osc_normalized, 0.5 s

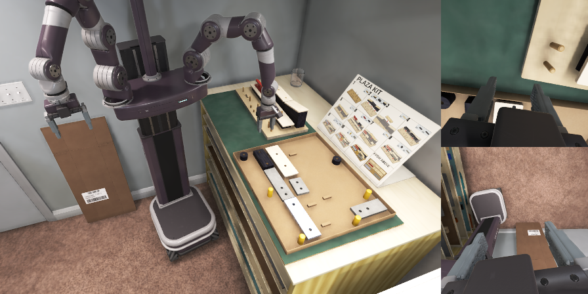R 249 -370 351, 0 0 -100, 0 -100 0, 94. L 305 431 92, -1 1 -100, 18 98 1, 57. Base. Camera 1155 -253 919, -67 34 -66, 47 88 -2

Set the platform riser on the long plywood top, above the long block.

[0.002, -0.002, -0.001, 0.000, 0.000, 0.000, -1.00, 0.564, -0.424, -0.111, 0.003, 0.001, 0.014, -0.21, 0.000, 0.000, 0.000]
